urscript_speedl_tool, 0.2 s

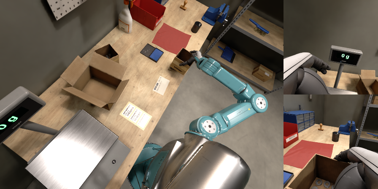R 377 646 533, -45 82 35, 61 0 79, 96, tips 15 -10 122, 21 109 122, 4 104 126. L -133 323 -135, 20 66 73, 98 -7 -21, 96, tips 15 12 123, 21 -106 124, 4 -106 125. Camera 1678, 14 91 38, 99 -15 0

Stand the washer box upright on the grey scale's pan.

speedl(in_tool([0.100, -0.157, -0.025, 0.26, 0.01, -0.34]), a=5) # right
rq_move(27) # right
set_thumb([0.000, 0.000, 0.000]) # right
set_index([0.000, 0.000, 0.000]) # right
set_middle([0.000, 0.000, 0.000]) # right
speedl(in_tool([0.000, 0.000, 0.000, 0.00, 0.00, 0.00]), a=5) # left
rq_move(0) # left
set_thumb([0.000, 0.000, 0.000]) # left
set_index([0.000, 0.000, 0.000]) # left
set_middle([0.000, 0.000, 0.000]) # left
